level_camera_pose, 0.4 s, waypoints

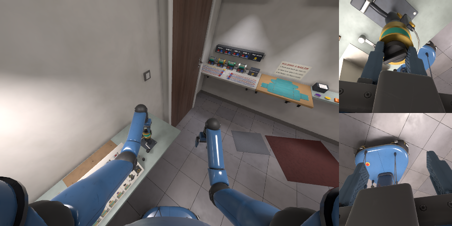R 235 729 392, 0 100 0, 100 0 -2, 94. L -179 747 523, 0 100 0, 99 0 -13, 37. Base. Camera 962, 0 73 69, 100 0 0
R559682348500600500600500498094 L455687381500600500599500487037 B500500500

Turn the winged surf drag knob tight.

L455687380500600500553500415031
